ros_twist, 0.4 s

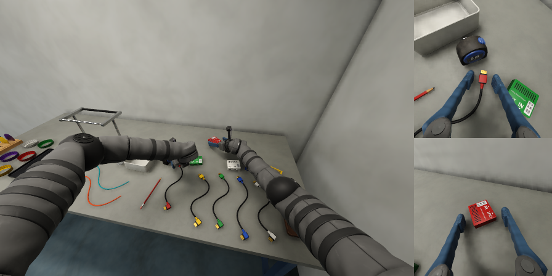R 875 -84 25, 80 35 -48, 40 -92 0, 92. L 690 148 20, 50 30 -81, 51 -86 0, 46. Camera 107 -2 641, 80 -1 -61, -2 -100 0

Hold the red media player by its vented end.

right_twist: {linear: {x: 0.003, y: 0.003, z: 0.000}, angular: {x: 0.01, y: 0.00, z: -0.01}}
right_gripper: {position: 0.092}
left_twist: {linear: {x: 0.002, y: 0.001, z: -0.002}, angular: {x: 0.00, y: 0.00, z: 0.00}}
left_gripper: {position: 0.046}
